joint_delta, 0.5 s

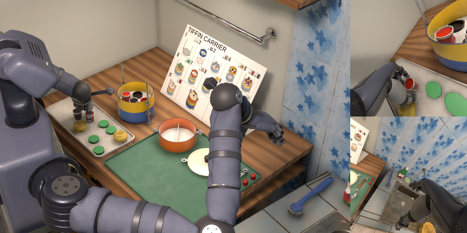R joints 84 46 -53 104 -117 99 -134, 569 -227 392, 0 0 -100, 100 0 0, 96, tips 15 -12 123, 21 106 124, 4 106 125, -13 107 122, -28 104 102. L joints 57 87 -97 114 30 -72 124, 366 532 34, 0 3 -100, -31 -95 -3, 28, tips 15 -17 124, 15 -76 125, 7 -44 74, -10 -40 66, -22 -39 59. Torso joints 711. Base. Camera -93 -1064 1332, 36 69 -63, 88 -47 -1

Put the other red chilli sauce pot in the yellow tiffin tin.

L500501500501500500500492t500495500i500506500m500500500r500500500l501500499
